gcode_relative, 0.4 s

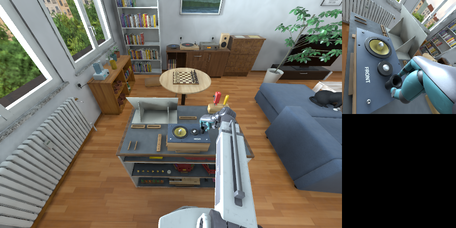R 627 -47 189, 0 -1 -100, 71 70 -1, 12, tips 15 24 122, 15 70 123, 7 32 70, -8 29 64, -17 31 56. Base. Camera 36 173 879, 73 2 -69, 2 -100 0

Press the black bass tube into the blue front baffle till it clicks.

G91 G1 X0.7 Y0.8 Z-10.0 A0.0 B0.0 C0.0 S0.0
